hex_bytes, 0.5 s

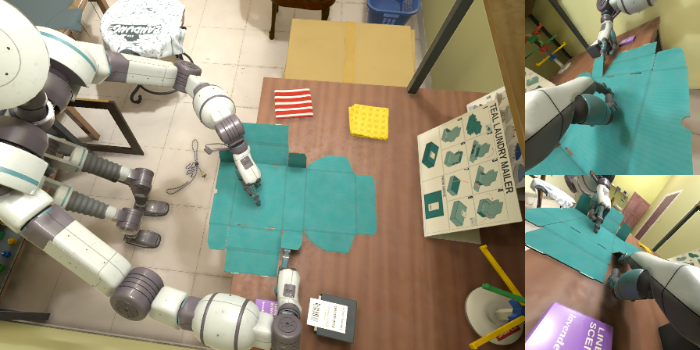R 44 1130 122, 5 98 20, 19 -21 96, 0, tips 44 96 117, 36 168 130, 8 50 80. L -85 1112 470, 3 100 -6, -59 7 81, 0, tips 44 -96 117, 40 -136 150, 8 -50 80. Base. Camera 1881, -3 91 42, 100 3 0

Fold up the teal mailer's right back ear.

800800800800800800FFF80080080081886378A8008008007FF80A87C800800800FFF8008008007FE80C804800800800800800800
